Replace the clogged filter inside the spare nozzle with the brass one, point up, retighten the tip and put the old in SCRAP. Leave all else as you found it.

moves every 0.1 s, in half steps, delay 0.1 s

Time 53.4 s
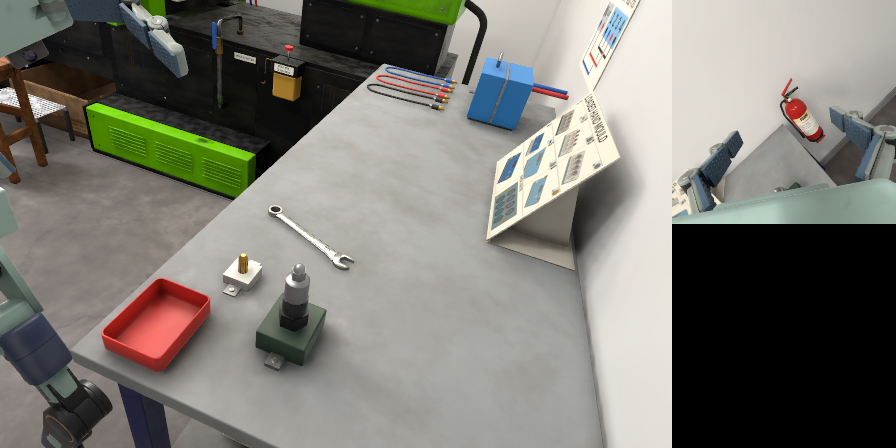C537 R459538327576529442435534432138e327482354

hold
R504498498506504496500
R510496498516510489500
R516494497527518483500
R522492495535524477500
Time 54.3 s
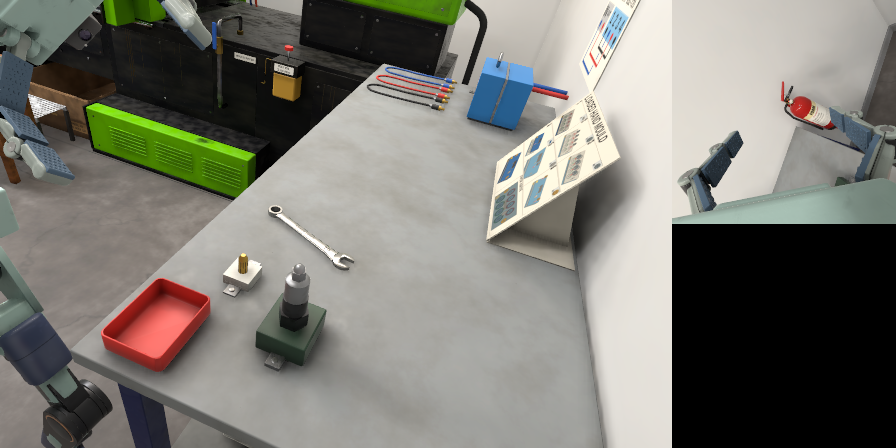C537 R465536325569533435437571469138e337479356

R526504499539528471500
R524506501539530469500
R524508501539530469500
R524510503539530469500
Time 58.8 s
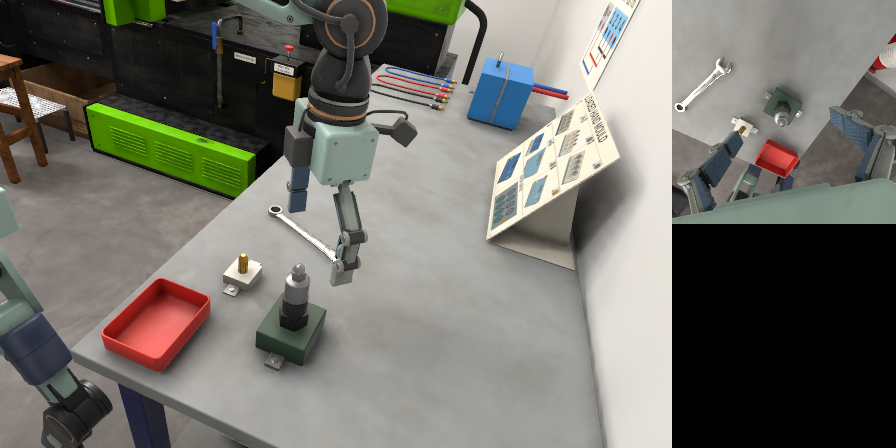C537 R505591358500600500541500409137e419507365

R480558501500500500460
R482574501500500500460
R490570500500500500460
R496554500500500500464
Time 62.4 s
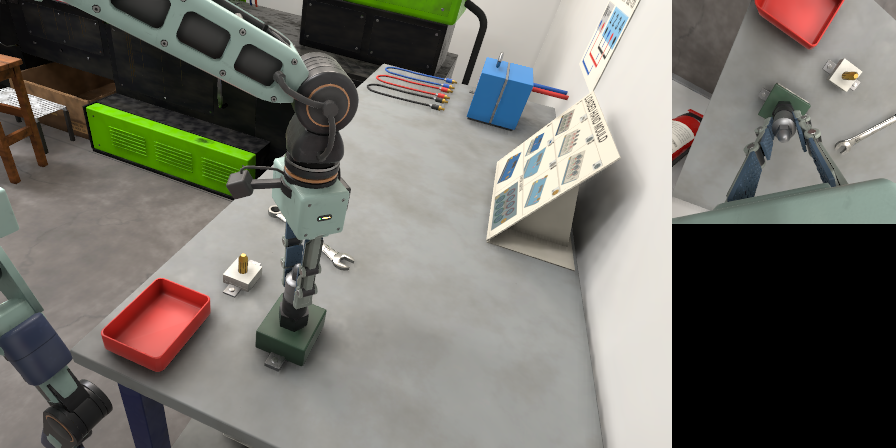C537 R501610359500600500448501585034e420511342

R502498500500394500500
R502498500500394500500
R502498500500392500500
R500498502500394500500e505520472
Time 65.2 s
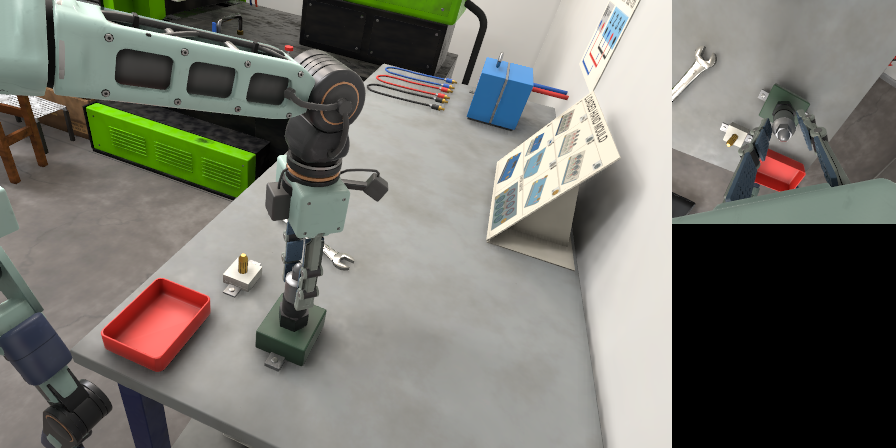C537 R501610359500600500537500407046e423527322

R500500500500550500500
R500500500500578500500
R498500500500596500500e496484512
R498500500500604500500
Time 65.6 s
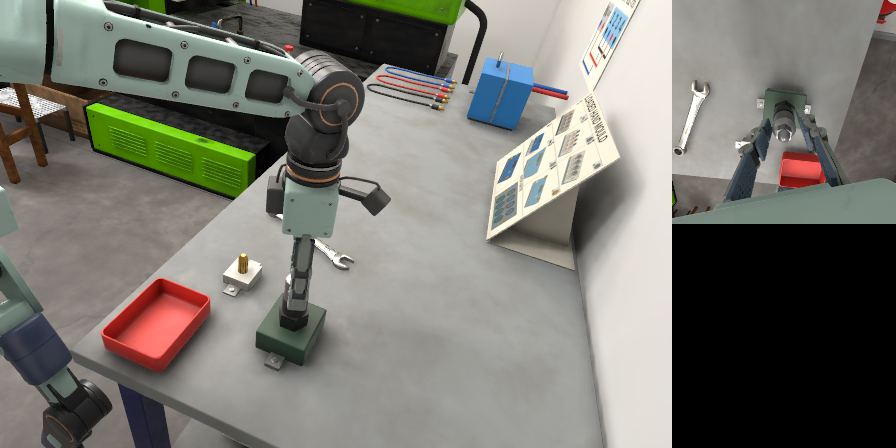C537 R501610359500600500493500400046e423524324

R500500500500606500500
R500498500500606500500
R500500500500606500500
R500500500500606500500e499486520
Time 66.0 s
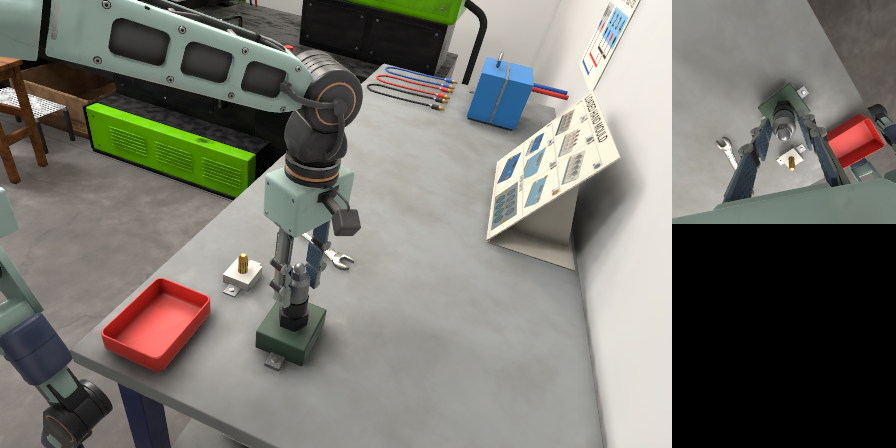C537 R501610359500600500424500435046e422520327

R500500502500604502500
R500500500500606500500
R500500500500608500500
R498500500500606500500
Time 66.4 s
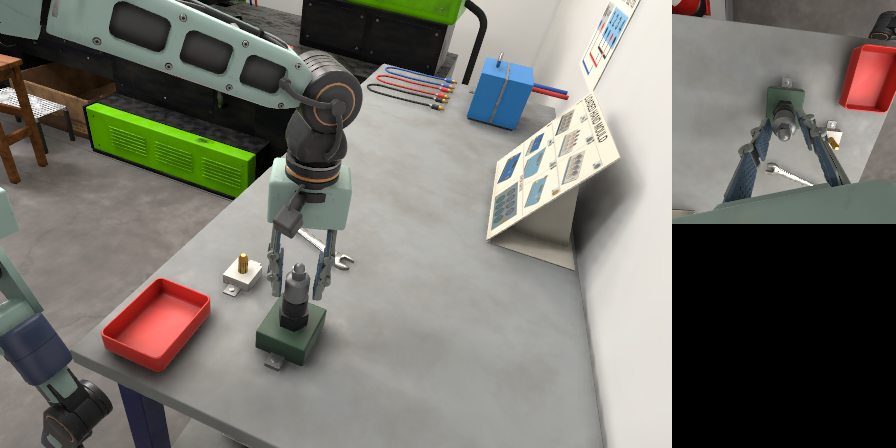C537 R501610359500600500400500509046e421516332

R500500500500604500500
R500500500500606500500
R500500500500606500500e499490520
R500500500500606502500
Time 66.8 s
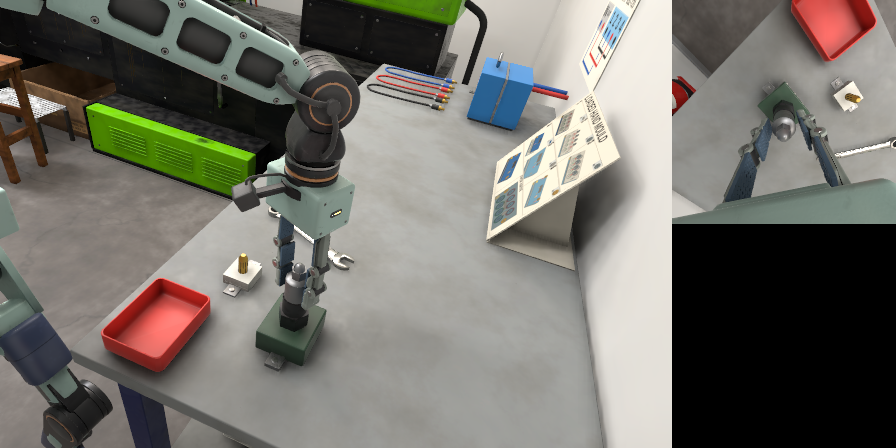C537 R501610359500600500438500578046e420512338

R500500500500606502500
R500500500500606500500
R500500500500604498500
R500500500500606500500
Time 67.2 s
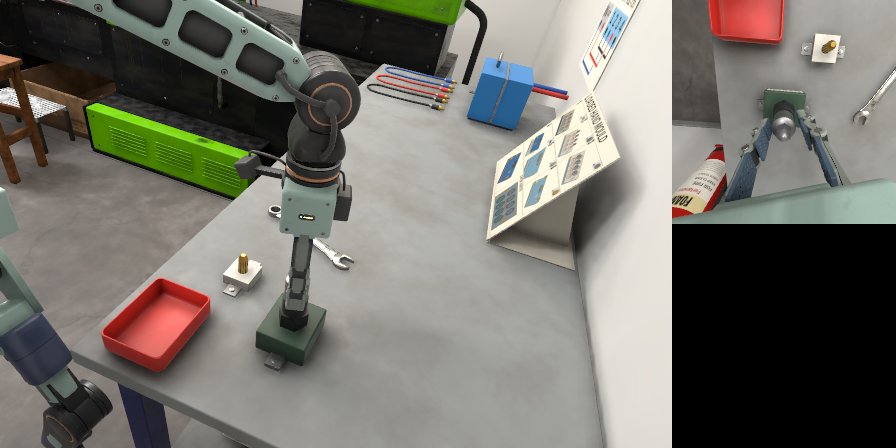C537 R501610359500600500512500599046e420510343

R500500500500606500500
R500500500500606500500
R500500500500606500500
R500500500500606500500e501496520
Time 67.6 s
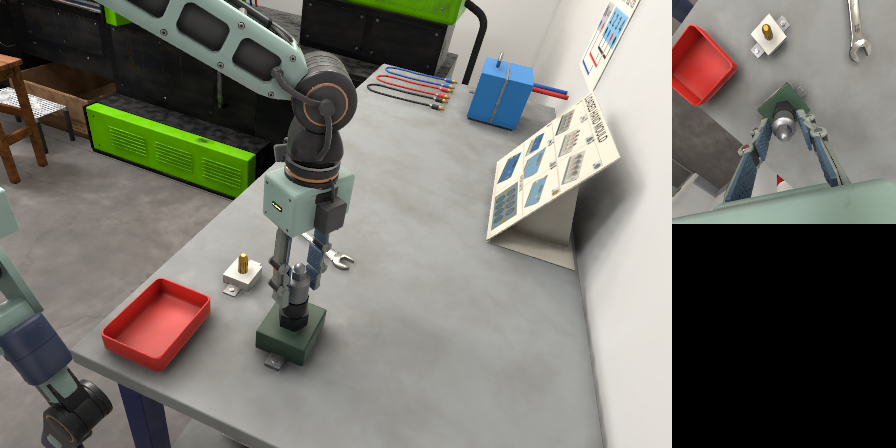C537 R501610359500600500580500560046e420508349

R500500500500606500500
R498500500500606500500
R500500500500604500500
R500500500500606500500
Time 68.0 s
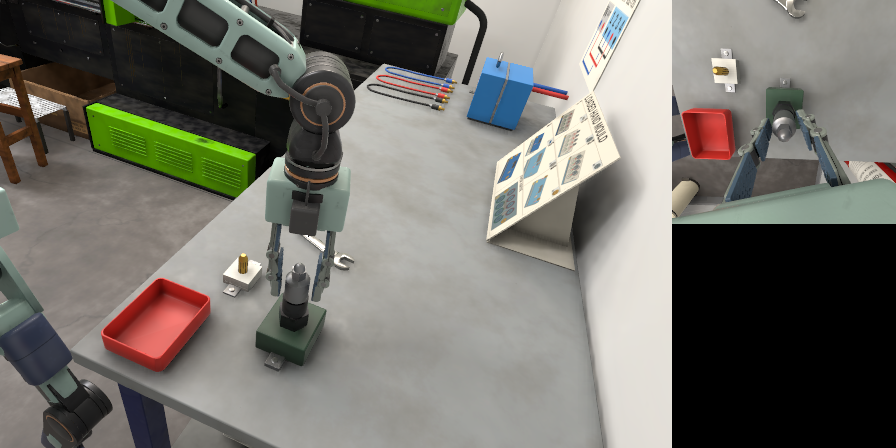C537 R501610359500600500599500484046e420507355

R500500500500606500500
R500500500500606502500
R500500500500600502500
R500502500498582500500
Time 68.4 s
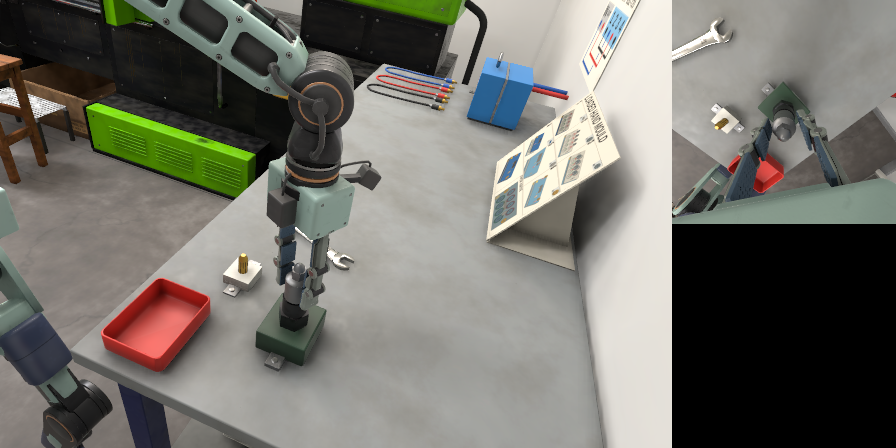C537 R501610359500600500558501419046e420507361

R500500500498560500500
R500500500500530500500
hold
hold
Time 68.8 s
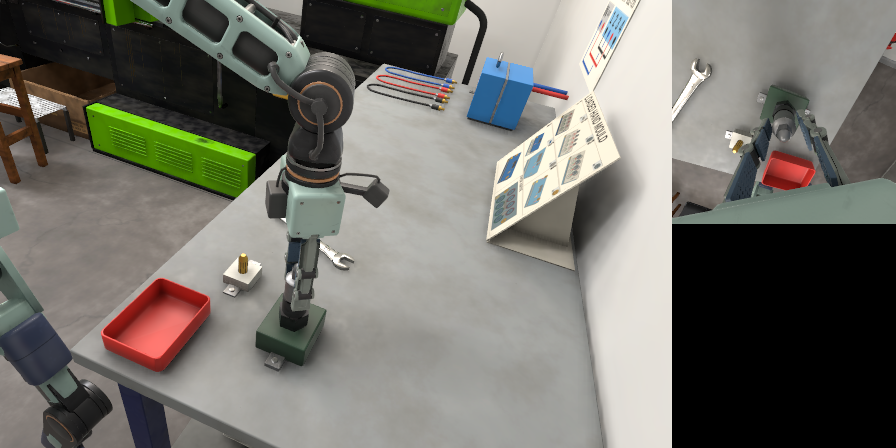C537 R501610359500600500524500403046e420508364

R500500500500500500460
R500500500500500500460
R500500500500500500460
R500500500500500500465
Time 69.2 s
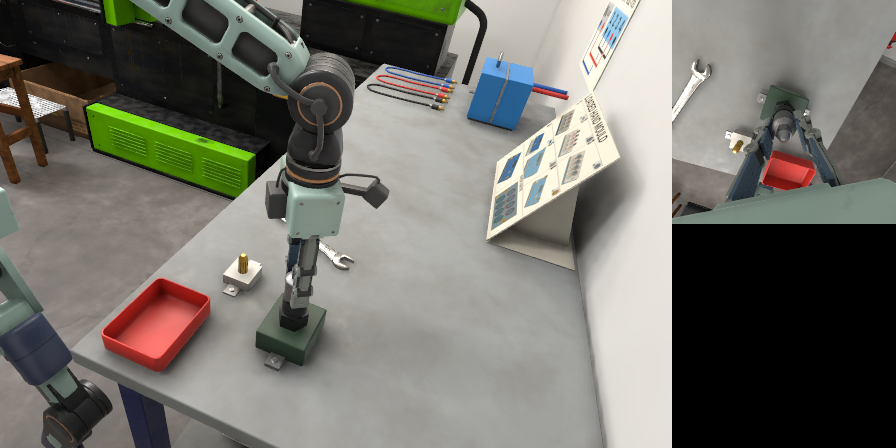C537 R501610359500600500524500403035e420508364

hold
hold
hold
R500500500500484500500
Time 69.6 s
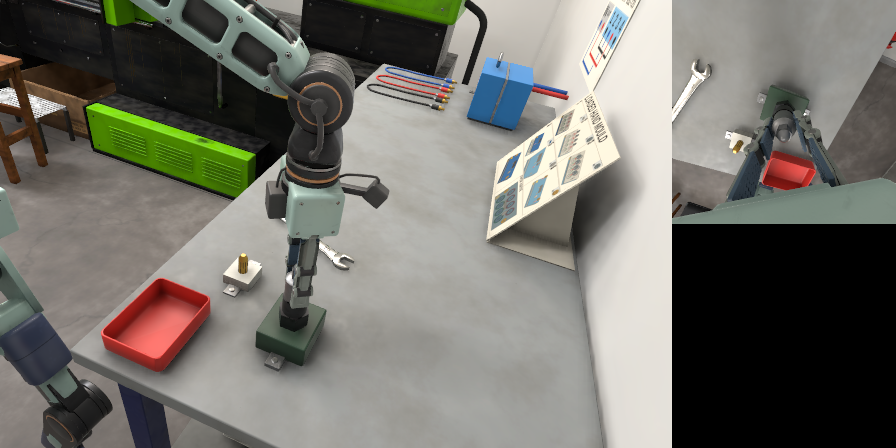C537 R501610359500600500524500403034e420508364

R500500500500462500500e499498484
R500500500500436500500
R500500500500412500500
R500500500500398500500
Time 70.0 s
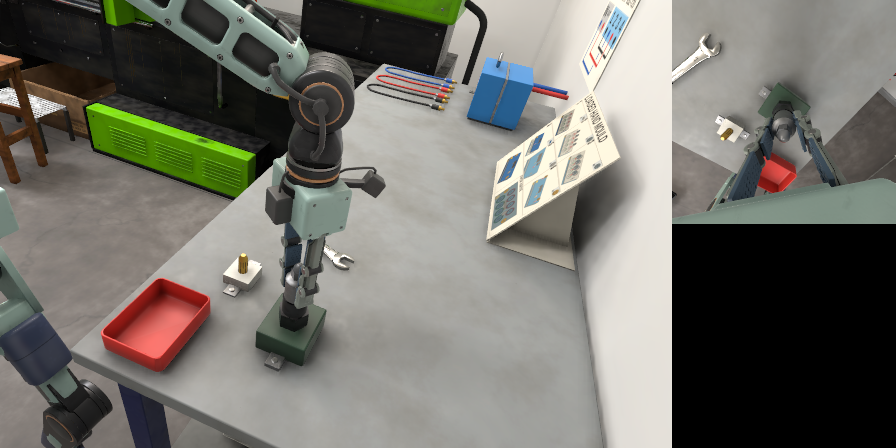C537 R501610359500600500565500424034e420507360

R500500500500394500500
R500498500500394500500
R500498500500394500500
R500498500502394500500
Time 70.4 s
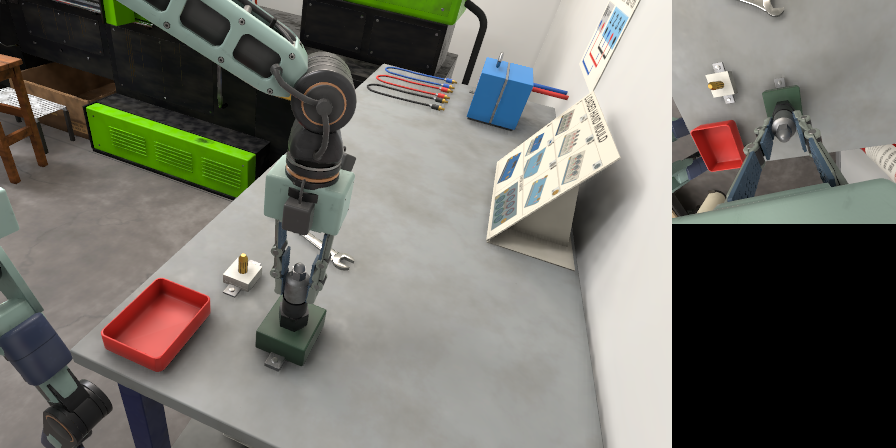C537 R501610359500600500599500483034e420507357

R500500500502394500500
R500500500500394500500e499504466
R500498500500394500500
R500498500502394500500
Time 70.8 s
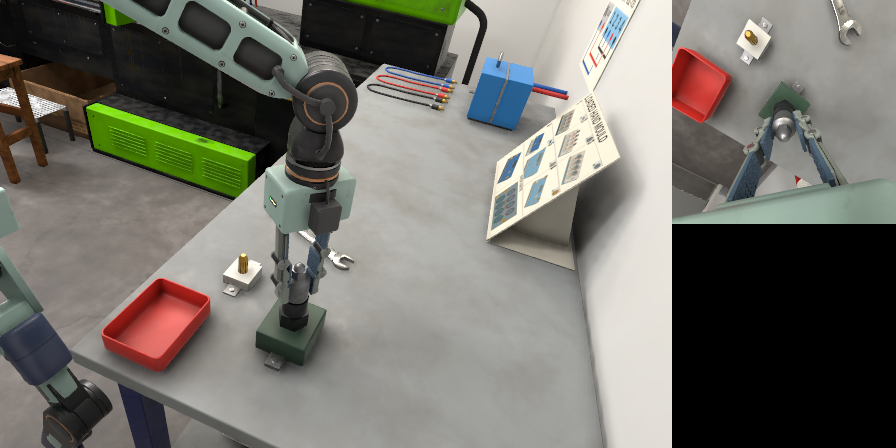C537 R501610359500600499581500559034e420508350

R500498500502394500500
R500498500500394500500
R500498500500394500500
R500498500500396500500
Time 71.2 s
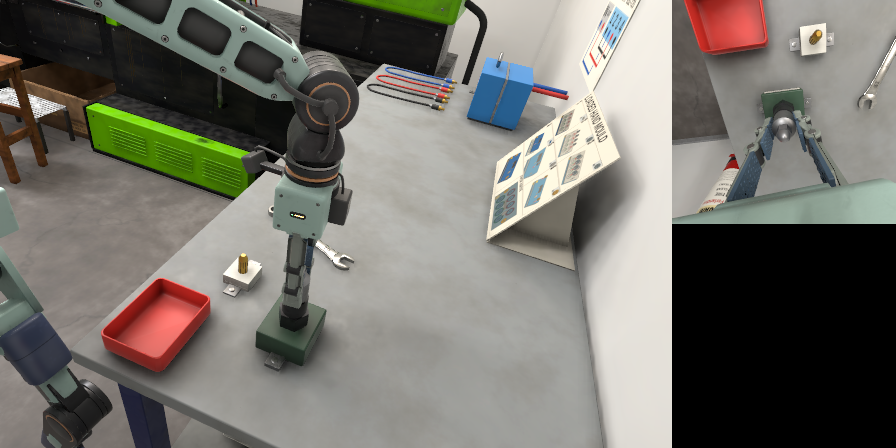C537 R501610359500600500513500599034e420510345

R500498500500394500500
R500498500500394500500
R500498500500394500500e503516470
R500498500500394500500
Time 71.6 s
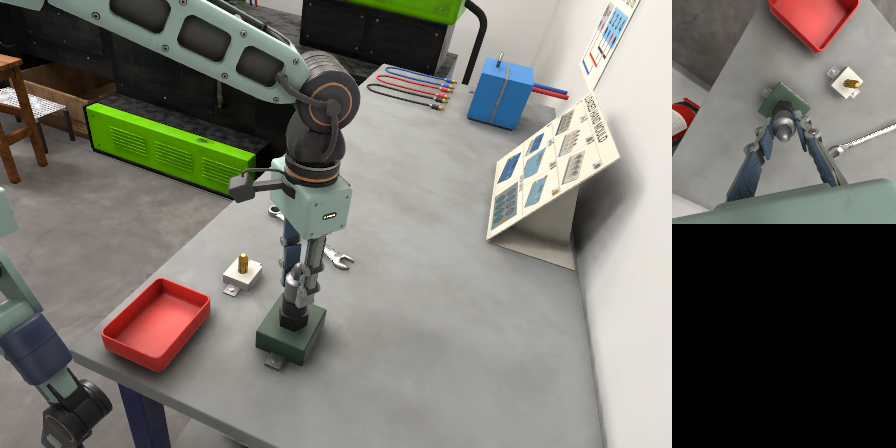C537 R501610359500600500438500578034e420512339

R500498500500396500500
R500498500500396500500
R500498500500394500500
R500498500500394500500
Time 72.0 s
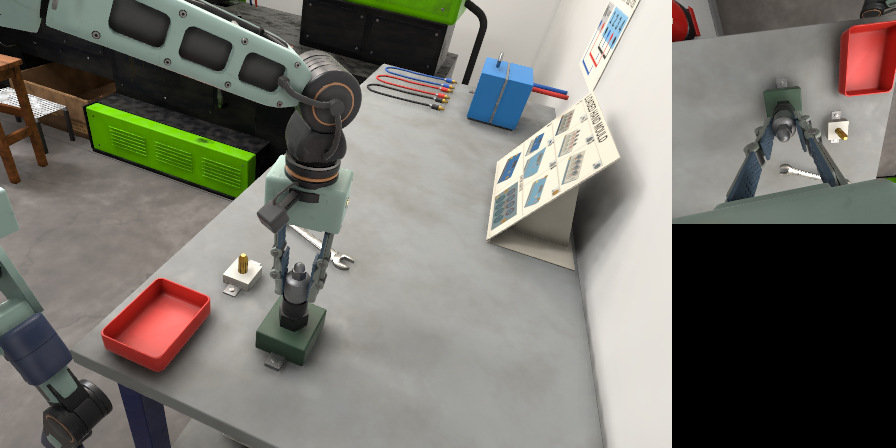C537 R501610359500600500401500510034e421515334

R500496500500394500500e503520472
R500496500500394500500
R500494500500394500500
R500494500500394500500
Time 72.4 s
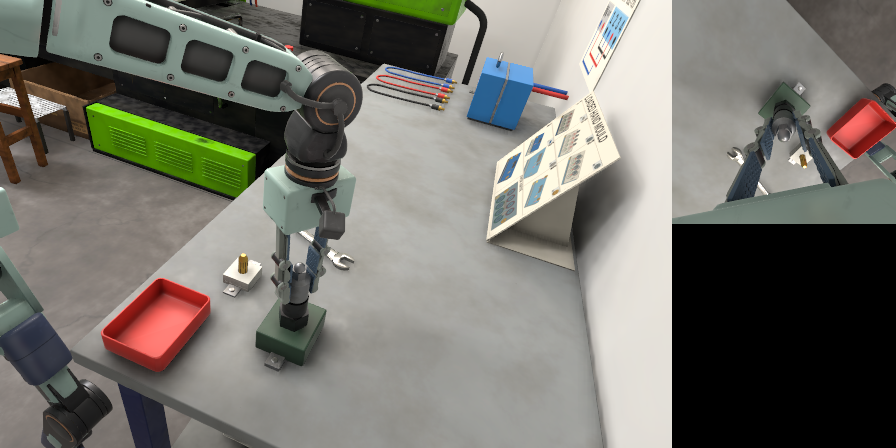C537 R501610359500600500424500435034e422519328

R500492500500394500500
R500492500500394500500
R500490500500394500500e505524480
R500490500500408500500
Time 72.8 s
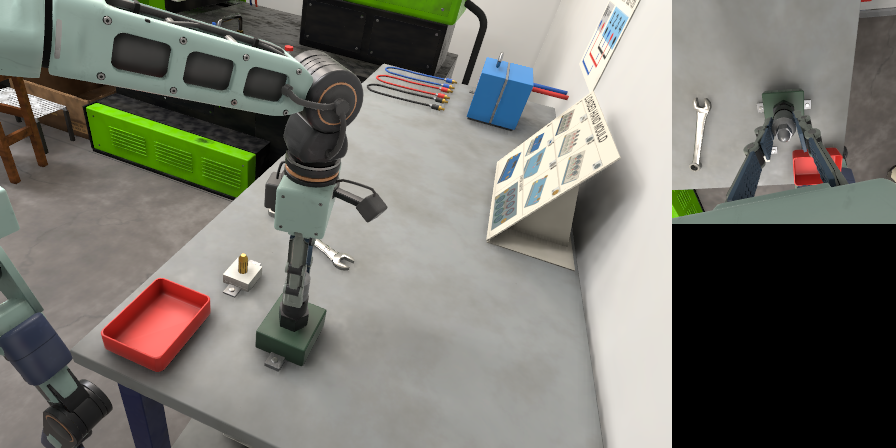C537 R501610359500600500493500400034e422523324

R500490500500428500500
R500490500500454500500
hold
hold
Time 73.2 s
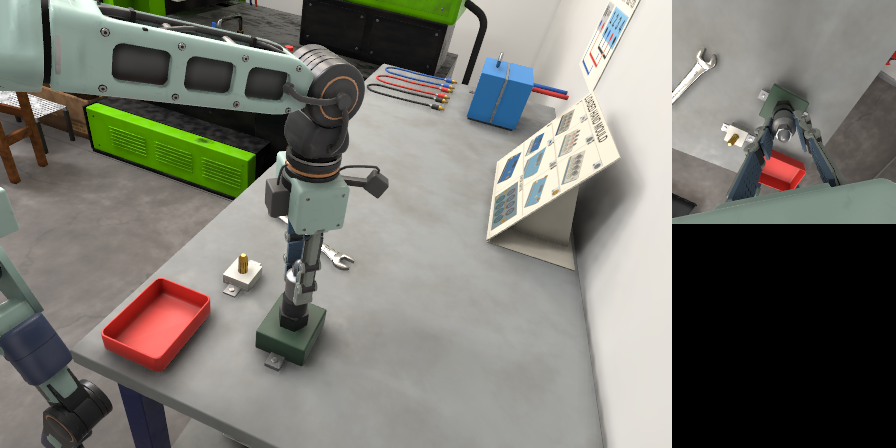C537 R501608359500600500538500408035e423526322

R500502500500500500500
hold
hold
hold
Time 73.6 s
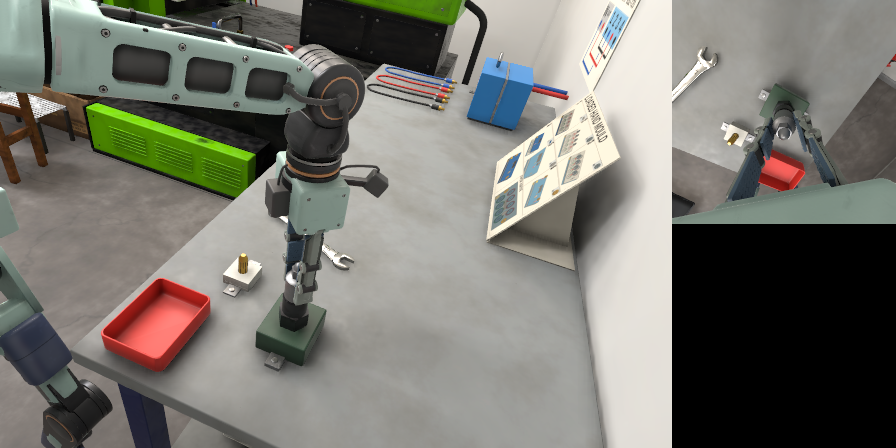C537 R501608359500600500539500408034e423526322

hold
R498504500
hold
hold
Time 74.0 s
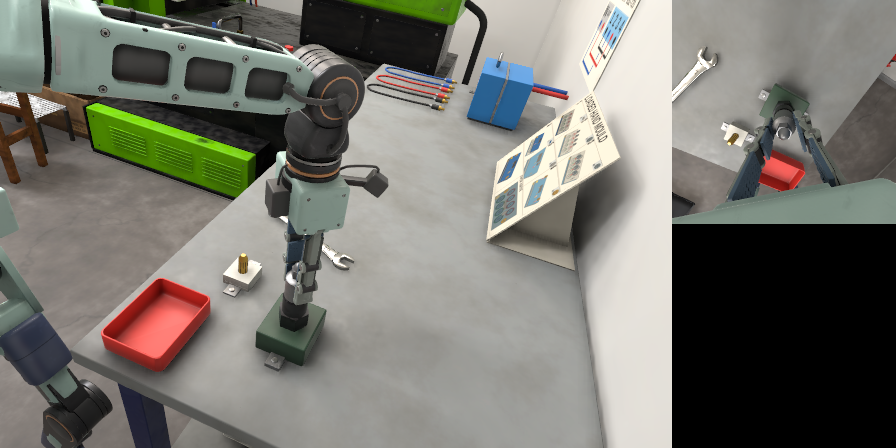C537 R501608359500600500539500408034e423526322

R498482498e498500496
R498458500e496496496
R498428500e496488502
R500402506500502498500e496480512
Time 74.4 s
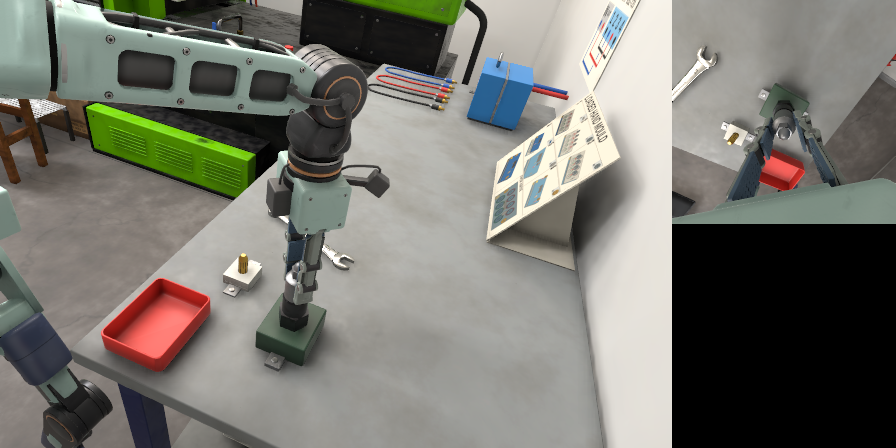C537 R501608359499600500539500408034e423527321

R503396530500506496500e503476530
R510466554500508500500
R519514575500508502500
R515538583500508500500
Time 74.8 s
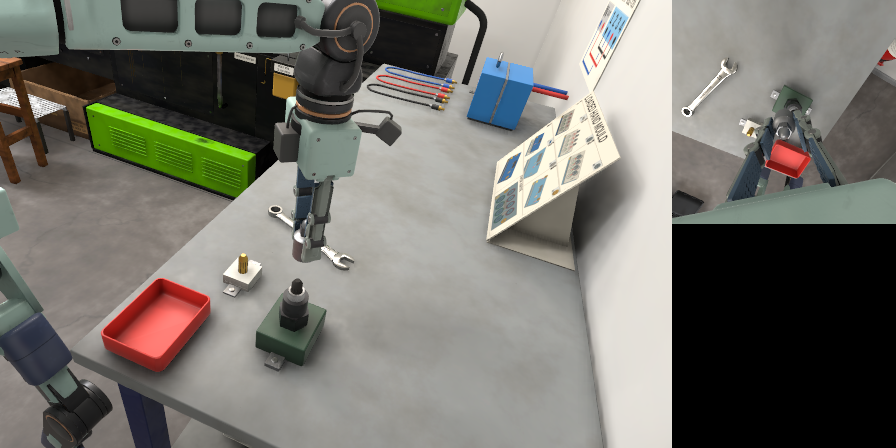C537 R503594367500600500535500406034e424524326

R515554583500510500500
R515560579500510500500
R514568567502508500500
R510580550500506498500e525544525
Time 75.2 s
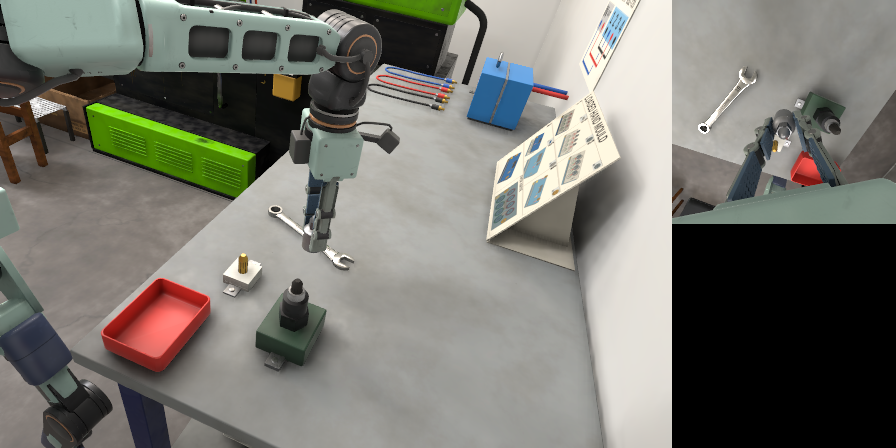C537 R506606384499600500528500404034e432530338

R505588528500504498500
R502590512
R500574502
R500556498502502500500
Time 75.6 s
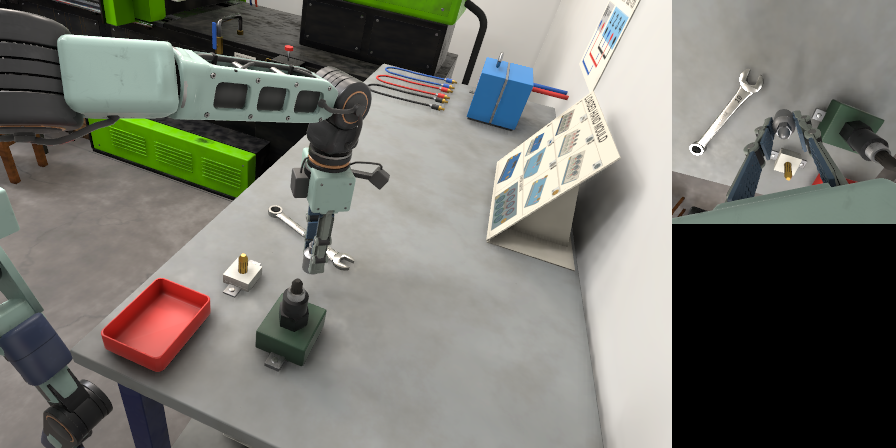C537 R508625390500600499526500403034e436539341

R500536500
R498524500
R498510500
hold
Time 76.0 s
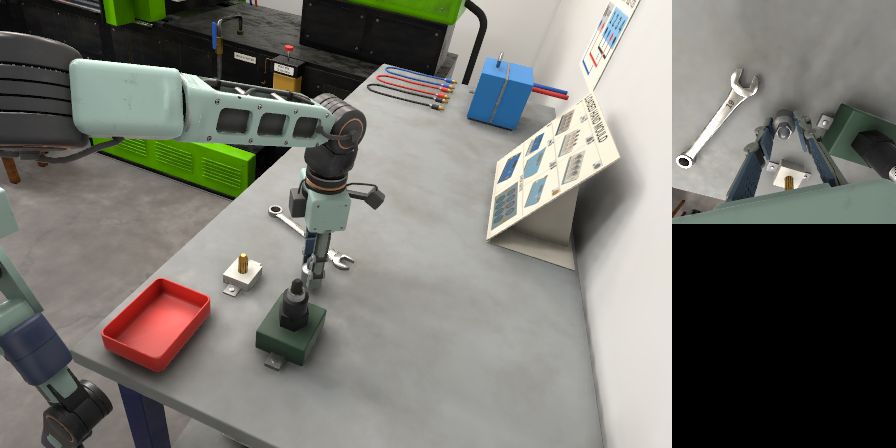C537 R508632390500600500525500403034e437543341

hold
R498508500498500500524
hold
hold
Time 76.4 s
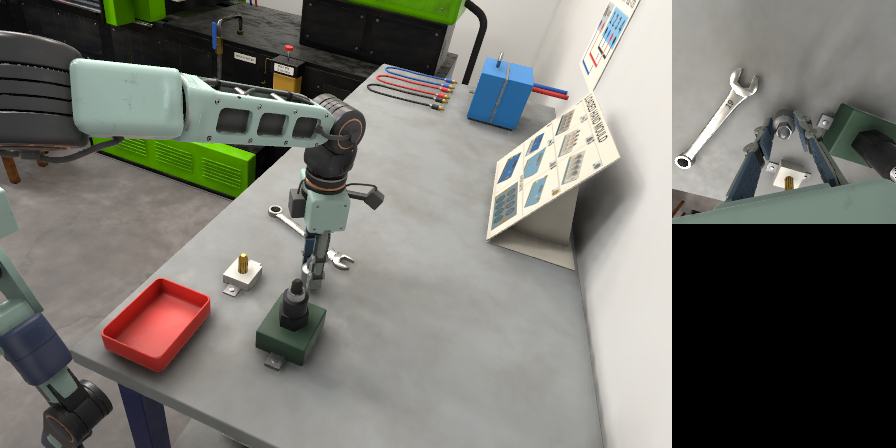C537 R507633390500600500525500403039e438543341

hold
hold
hold
R500484500502500498500
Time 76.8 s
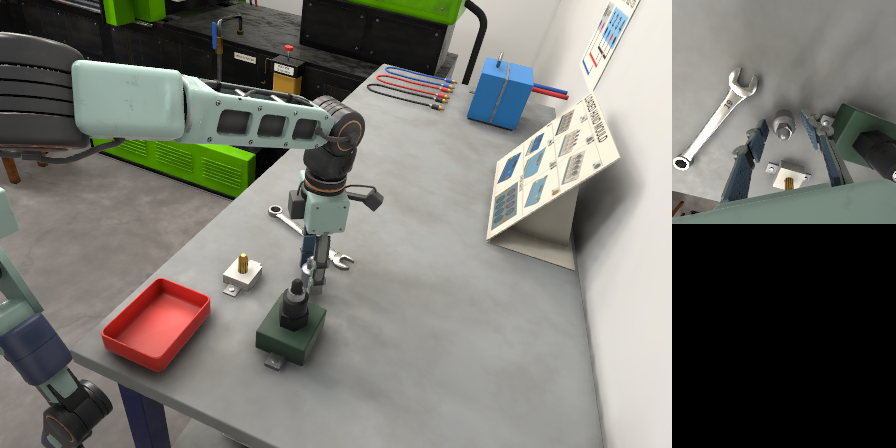C537 R507633390500600500525500403058e438544341

R500460500502502496500
R498436496500504492500e483462481
R496420492500506490500
R495414476503508484500
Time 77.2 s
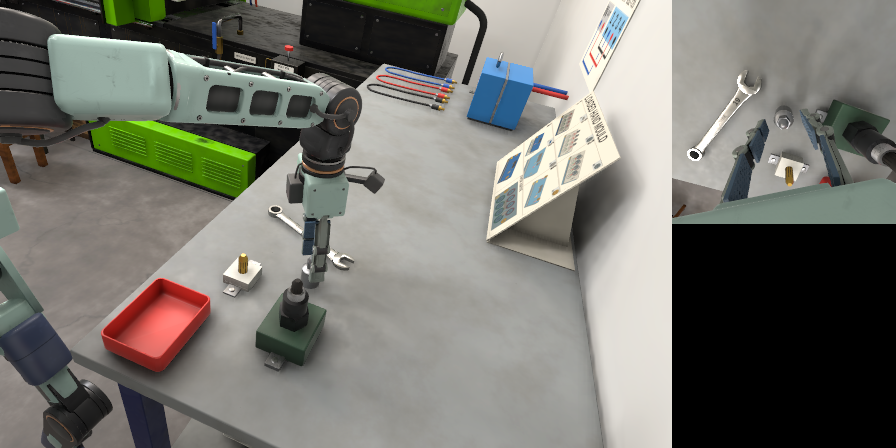C537 R507623389504600500523499403058e435539339

R490414456503510478500
R484420433503514474500
R483432419505516472500e415428423
R481442413505516470500e405434425
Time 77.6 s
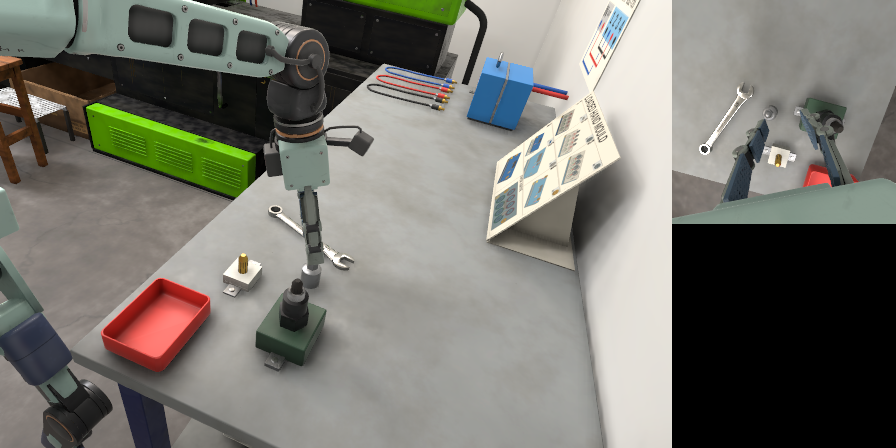C537 R504603376525597501512498401058e418518323

R481450411505516468500e400438438
R485480427503516472500e417452459
R488528450503514478500
R493554474503508484500
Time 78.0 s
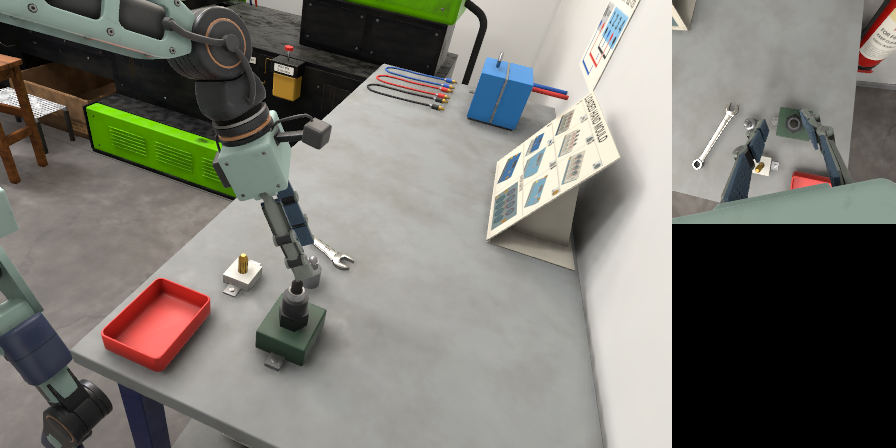C537 R501598361544590500501499400058e403509314

R496548490
R498530498
R500514502
R500504500
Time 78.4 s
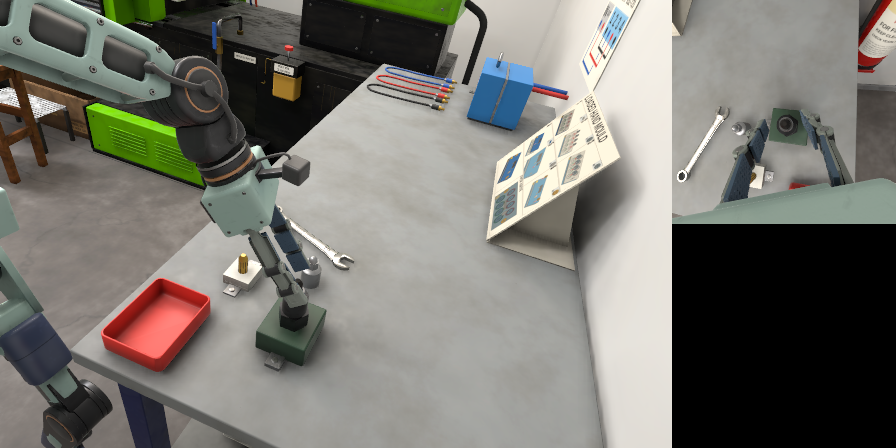C537 R500607359548587500499500400058e401508313

hold
hold
R500500500500502500460
R500500498500502500460
R500500498500500500460
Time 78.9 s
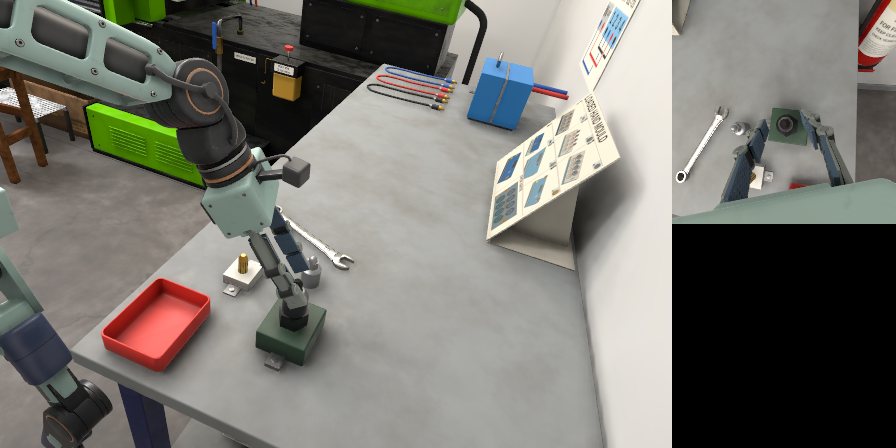C537 R500607358548588499498500400053e401508313

R500500498500500500460
R500500500500500500465
hold
hold
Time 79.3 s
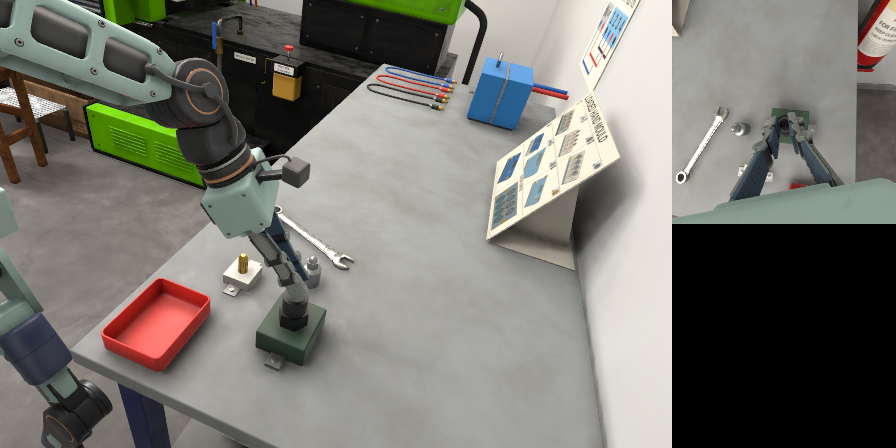C537 R500607358548588499498500400016e401508313

R500496500
R500476500
R500452500
R500438500e478486495
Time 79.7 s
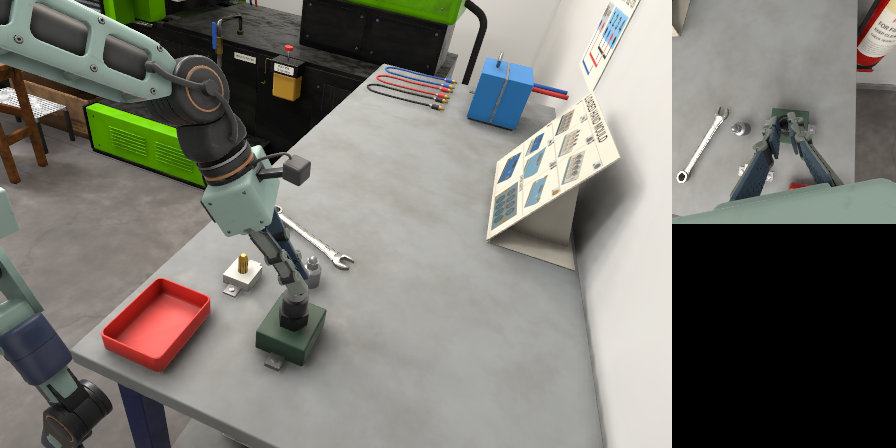C537 R500605358548588499498500400014e401507314

R498434500
R484438507500498500500
R463452517500496500500
R441496526500494500500
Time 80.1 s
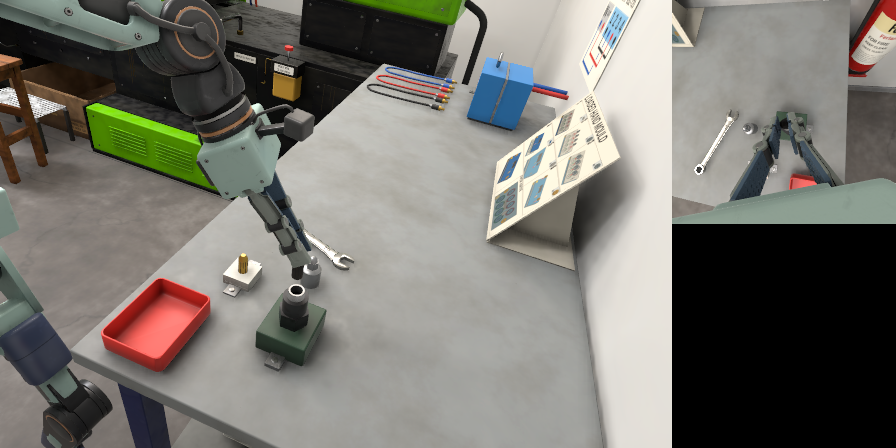C537 R497590359548588500499500400014e393502314

R427542531500494500500
R431572532500494500500e486486511
R441586526e508498510
R463598517502496502500
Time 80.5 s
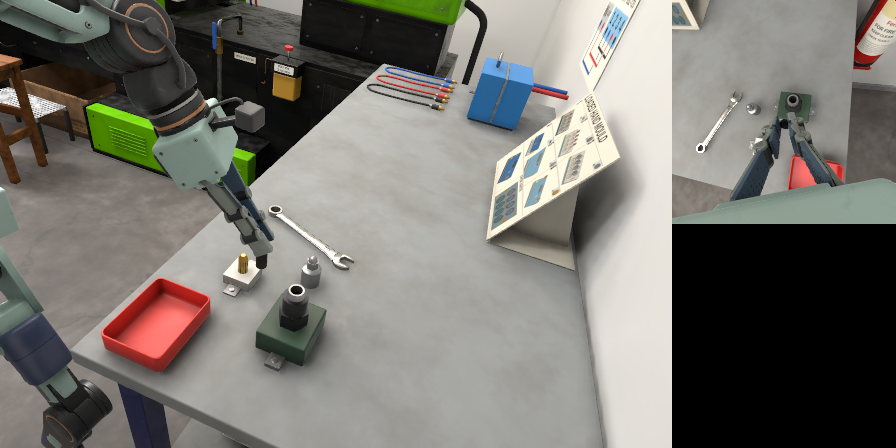C537 R484598365549587501503499400014e388498316

R484602507
R494592504e554538496
R498572502e546538490
R498548500e532530491
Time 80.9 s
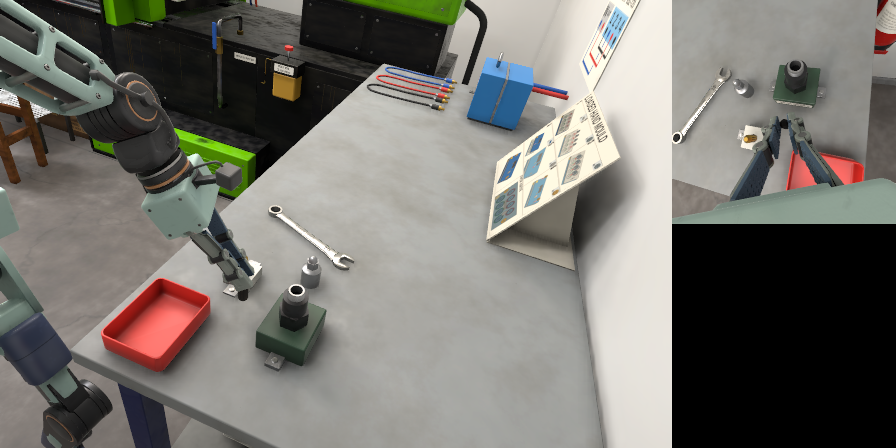C537 R479621368548587503505500400014e400505316

R500530500e520520493
R500512500
R500502500
hold
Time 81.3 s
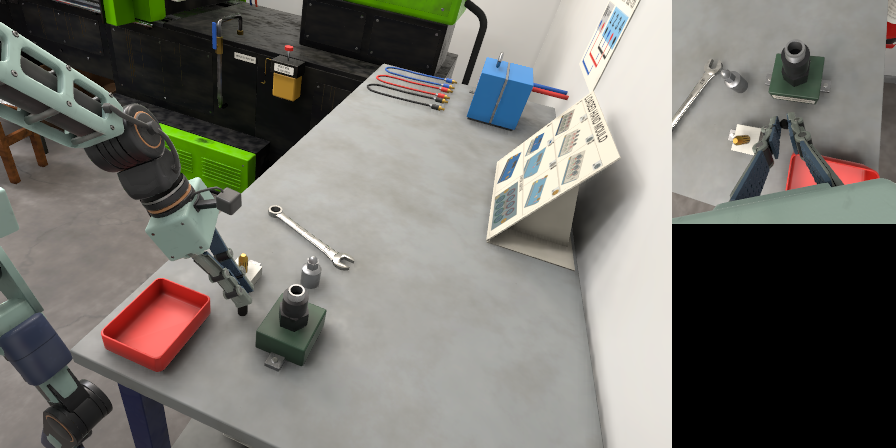C537 R479626367548587503505500400014e402507315

hold
R500502500500500500540
R500502500500500500540
R500502500500500500540
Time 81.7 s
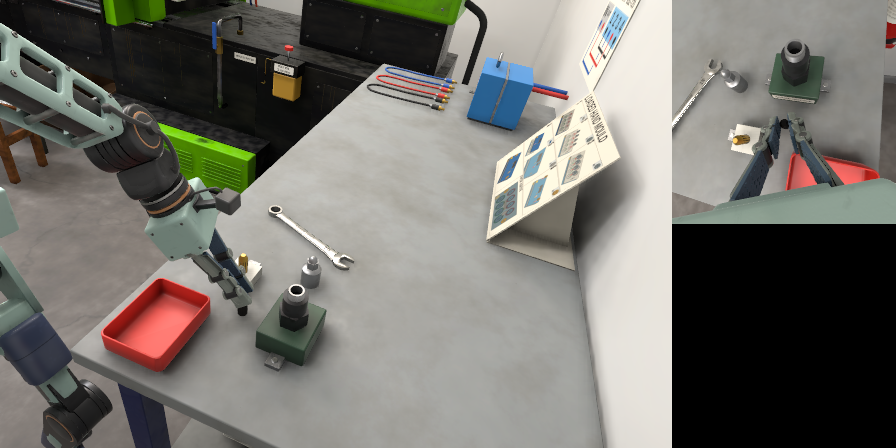C537 R479626367549587503505500400020e402508315

R500500500500500500534
hold
hold
hold
